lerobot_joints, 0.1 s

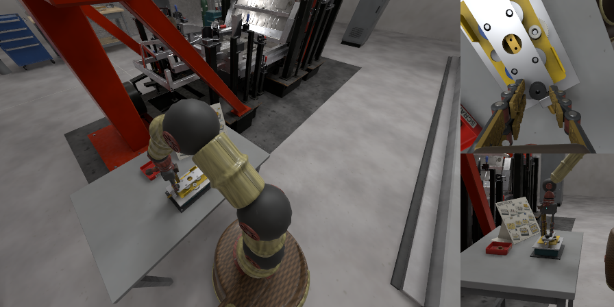R joints -9 11 35 96 0 39 122, 547 86 139, -1 0 -100, -93 38 0, 39. Torso joints 257. Base. Camera 36 142 923, 47 -42 -77, -66 -75 0
{"j1.pos": -9.3, "j2.pos": 10.5, "j3.pos": 34.7, "j4.pos": 96.1, "j5.pos": 0.0, "j6.pos": 38.7, "j7.pos": 121.5, "grip.pos": 29, "t1.pos": 256.9, "forward.pos": 0.0, "left.pos": 0.0, "turn_left.pos": 0.0}

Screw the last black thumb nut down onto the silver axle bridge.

{"j1.pos": -7.8, "j2.pos": 8.5, "j3.pos": 33.1, "j4.pos": 96.4, "j5.pos": 0.2, "j6.pos": 41.9, "j7.pos": 116.3, "grip.pos": 35, "t1.pos": 256.9, "forward.pos": -0.1, "left.pos": 0.0, "turn_left.pos": 0.0}
